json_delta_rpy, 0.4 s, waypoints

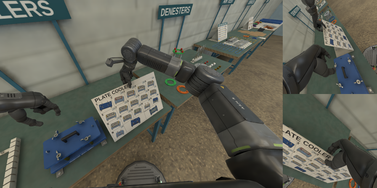R 505 57 255, -22 -15 -96, 80 54 -27, 21, tips 15 28 124, 23 64 126, 7 63 126, -10 40 66, -21 39 60. L 264 331 313, 0 -1 -100, -70 72 -1, 25, tips 15 -19 125, 15 -74 125, 7 -43 74, -10 -40 66, -22 -39 59. Base. Head -3 46. Camera 72 -1 624, 69 -3 -72, -5 -100 0

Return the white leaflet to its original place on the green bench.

{"right": {"position": {"x": -0.7, "y": 0.5, "z": -2.0}, "rotation": {"roll": 0.1, "pitch": -0.3, "yaw": 0.5}, "grip": 0.06, "thumb": {"thumb_x": -0.9, "thumb_y": 6.3, "thumb_z": 0.0}, "index": {"index_x": 0.0, "index_y": -9.8, "index_z": 0.1}, "middle": {"middle_x": 0.0, "middle_y": -9.8, "middle_z": 0.1}, "ring": {"ring_x": 0.0, "ring_y": 0.1, "ring_z": -0.5}, "little": {"little_x": 0.3, "little_y": -0.1, "little_z": 0.1}}, "left": {"position": {"x": 0.2, "y": 0.5, "z": -0.2}, "rotation": {"roll": 0.0, "pitch": 0.0, "yaw": -0.5}, "thumb": {"thumb_x": 0.2, "thumb_y": 0.8, "thumb_z": 0.0}, "index": {"index_x": -0.1, "index_y": -0.1, "index_z": -0.2}, "middle": {"middle_x": 0.0, "middle_y": 0.1, "middle_z": -1.5}, "ring": {"ring_x": 0.0, "ring_y": 0.1, "ring_z": 0.0}, "little": {"little_x": 0.2, "little_y": -0.1, "little_z": 0.0}}, "base": {"forward": -0.8, "left": 0.0, "turn_left": 0.0}}
